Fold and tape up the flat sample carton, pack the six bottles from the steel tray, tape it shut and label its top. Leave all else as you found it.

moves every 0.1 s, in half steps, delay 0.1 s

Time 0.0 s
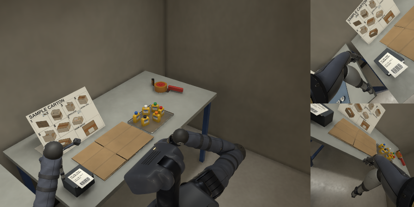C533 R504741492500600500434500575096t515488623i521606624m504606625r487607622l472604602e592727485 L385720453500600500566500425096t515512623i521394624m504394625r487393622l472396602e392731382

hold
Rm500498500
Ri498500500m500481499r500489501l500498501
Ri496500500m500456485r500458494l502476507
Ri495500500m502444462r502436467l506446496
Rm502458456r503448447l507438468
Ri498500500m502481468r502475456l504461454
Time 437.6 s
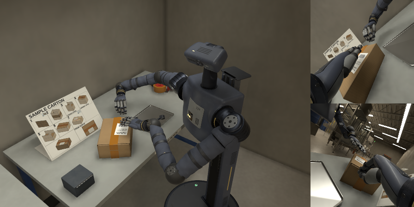C533 R440747607514578438502438422000t515546622i522553626m504551624r487553622l472556609e502702644 L463746552471593524570538440028t555396574i527357598m506349604r483357600l460377585e518726451

R487444536506514507500t500484502i500513501m500512501r500510500l500509500 L527436413502492501500
R486446534506514507500t500495501i499504500m500503500r500501500l500503500 L527438411502492501500
R486446534504514507500t500488500i500511499m500511500r500509500l500511500 L527438411500492502500r499497497
R486446534503514505500t500497500i500501499m500502500r500502500l500503500 L527438411500492502500
R488448536503514505500t500490500i500509500m500509500r500510500l500510500 L527438413503492503500r500497497e533464426
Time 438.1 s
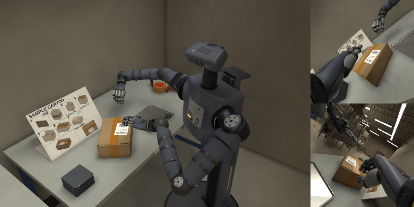C533 R436732617500580441495441420022t515528624i521566625m504566625r487565622l472568609e508698647 L470729529467591524574540446029t555396574i527356597m505347602r482356599l460377585e523720432

R487450532503514505500t500485500i500515500m500515500r500511500l500514500 L526442417502492501500r500498497e534464430
R493468520503508503500t500477500i500523500m500523500r500519500l499521499 L515464447
Rt500474500i500525500m500526500r500525500l500522496 L506488482
Rt501476499i500523500m500525500r501523500l500521493 Lr500499498
R498502500500500500500t500482498m500518500r500518499 L499500502
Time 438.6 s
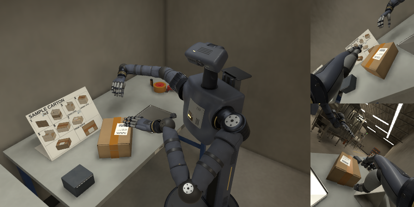C533 R434724622494582443490442419076t515502625i521593626m504592626r487590623l472593607e510697648 L475719515465591524576542450029t555396574i527356597m505347602r483356599l460377585e530713418

Ri500508499r500510499l500508496
Ri500503499r500507499 L501500498500500502500
Ri500503499 L500500498r500497497
hold
Rr500501500
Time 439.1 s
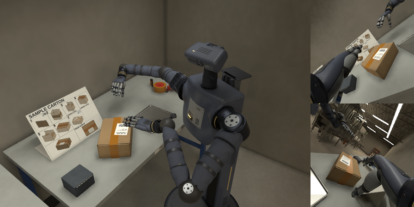C533 R434724622494582443491442419096t515488623i521605624m504606626r488606621l472604602e510697648 L474719515465591524575542450029t555396574i527356597m505347602r483356599l460377585e530714418

Lr499498497
Lr500499498
Lr500500499
Lr500501501
hold
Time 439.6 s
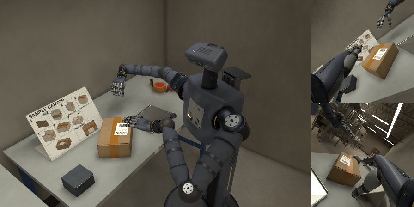C533 R434724622494582443491442419096t515488623i521606624m504606626r488607621l472604602e510697648 L474719515465591524575542450029t555396574i527356597m505347602r482354596l460377585e530714418

hold
hold
hold
hold
hold
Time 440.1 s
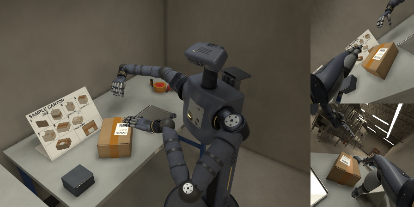C533 R434724622494582443491442419096t515488623i521606624m504606626r488607621l472604602e510697648 L474719515465591524575542450029t555396574i527356597m505347602r482355597l460377585e530714418

hold
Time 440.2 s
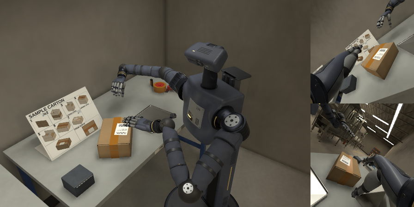C533 R434724622494582443490442419096t515488623i521606624m504606626r488607621l472604602e510697648 L474719515465591524575542450029t555396574i527356597m505347602r482355597l460377585e530714418

hold
hold
hold
hold
hold
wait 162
done
